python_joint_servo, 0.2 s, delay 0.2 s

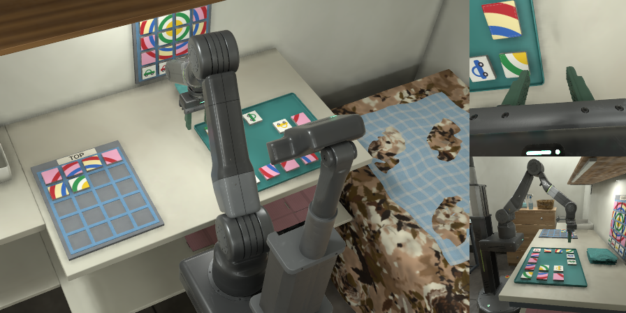R joints 7 45 81 0 54 -7, 578 -131 77, 0 1 -100, 1 100 1, 53. Torso joints 419. Base. Camera -678 526 1473, 57 -37 -74, -47 -88 7
arm.servo_j([0.128, 0.793, 1.416, 0.008, 0.936, -0.120])
arm.gripper.move(0.053)
torso.move(0.419)
base.move(0.000, 0.000, 0.000)

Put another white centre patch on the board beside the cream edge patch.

arm.servo_j([0.236, 0.876, 1.352, 0.001, 0.916, -0.223])
